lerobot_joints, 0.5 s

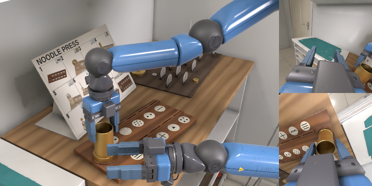R joints -34 57 35 0 -92 -106, 614 140 112, 0 0 -100, 65 76 0, 67. L joints 15 -18 117 -4 -10 4, 533 336 191, 96 26 0, 26 -96 0, 63. Torso joints 727. Base. Camera 384 842 670, 15 -85 -50, -98 -18 1
{"right_j1.pos": -33.7, "right_j2.pos": 56.8, "right_j3.pos": 35.0, "right_j4.pos": 0.0, "right_j5.pos": -92.0, "right_j6.pos": -106.1, "right_grip.pos": 72, "left_j1.pos": 14.6, "left_j2.pos": -17.6, "left_j3.pos": 117.3, "left_j4.pos": -3.6, "left_j5.pos": -9.5, "left_j6.pos": 3.6, "left_grip.pos": 67, "t1.pos": 726.9, "forward.pos": 0.0, "left.pos": 0.0, "turn_left.pos": 0.0}

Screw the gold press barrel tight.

{"right_j1.pos": -33.7, "right_j2.pos": 56.8, "right_j3.pos": 35.0, "right_j4.pos": 0.0, "right_j5.pos": -92.0, "right_j6.pos": -115.5, "right_grip.pos": 48, "left_j1.pos": 14.6, "left_j2.pos": -17.6, "left_j3.pos": 117.3, "left_j4.pos": -3.8, "left_j5.pos": -9.5, "left_j6.pos": 3.7, "left_grip.pos": 67, "t1.pos": 726.9, "forward.pos": -0.1, "left.pos": 0.0, "turn_left.pos": 0.0}
